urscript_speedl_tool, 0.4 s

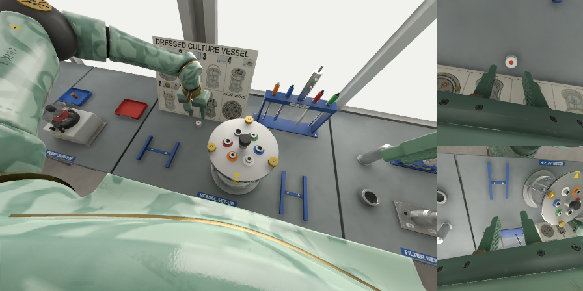R 306 222 102, -23 97 7, -97 -23 -1, 34. L -92 489 417, 1 100 -1, -96 1 30, 45. Base. Head 15 62. Camera 1385, 0 88 48, 100 0 0

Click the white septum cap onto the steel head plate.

speedl(in_tool([0.000, 0.000, 0.000, 0.00, 0.00, 0.00]), a=5) # right
rq_move(176) # right
speedl(in_tool([0.000, 0.002, 0.038, 0.00, 0.00, 0.00]), a=5) # left
rq_move(151) # left
set_base([0.000, 0.000, 0.000])
set_head([0.00, 0.00])
